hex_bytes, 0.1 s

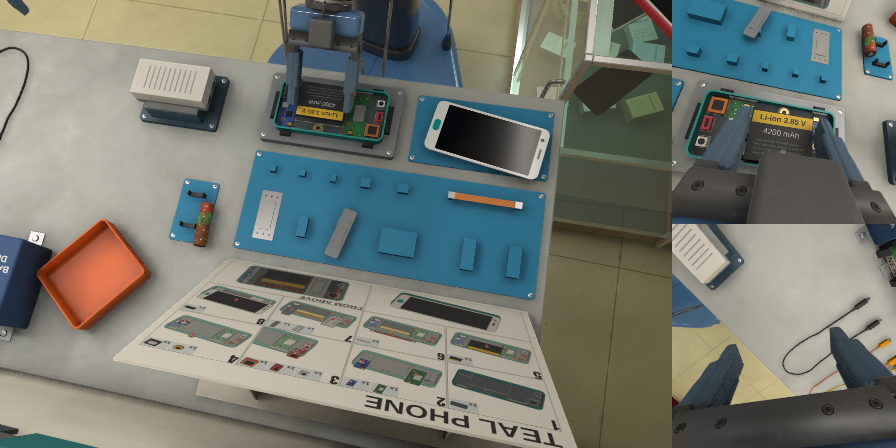R -499 574 421, 1 100 -10, -63 -7 -78, 94. L -90 727 385, -16 66 -73, -98 -3 18, 71. Base. Camera 1620, -9 96 26, 100 9 0

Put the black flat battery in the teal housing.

8008008008008008000007FA8047F9800800800459800800800
